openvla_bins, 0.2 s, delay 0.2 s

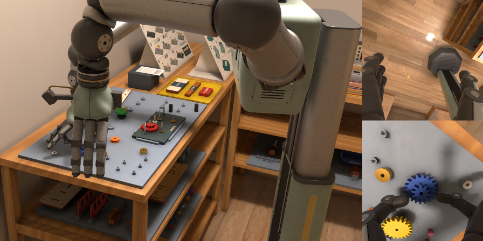R -328 79 1557, -8 90 43, -96 5 -29, 42, tips 0 -31 129, 23 103 129, 0 29 130, -23 102 129. L -175 61 960, -6 90 43, 1 -43 90, 126, tips 0 76 145, 23 -74 147, 0 -74 147, -23 -74 147. Base. Camera 806, 6 -90 -43

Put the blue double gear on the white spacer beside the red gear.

127 131 130 128 128 128 85 128 128 128 128 128 128 128 128 128 128 128 128 128 128 128 128 128 128 255 128 128 128 128 128 128 128 128 128 128 128 128 128 128 128
